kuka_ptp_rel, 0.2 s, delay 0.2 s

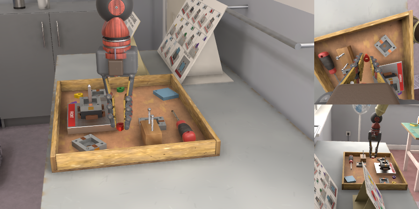R joints -7 34 34 90 0 21 101, 576 66 66, 1 0 -100, -100 7 -1, 20. Torso joints 352. Base. Camera 616 -842 494, 5 92 -40, 100 -5 0

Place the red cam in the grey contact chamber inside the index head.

PTP_REL {A1 -4.90, A2 -4.10, A3 0.00, A4 3.41, A5 -0.19, A6 0.86, A7 0.68}
GRIP(10.1)
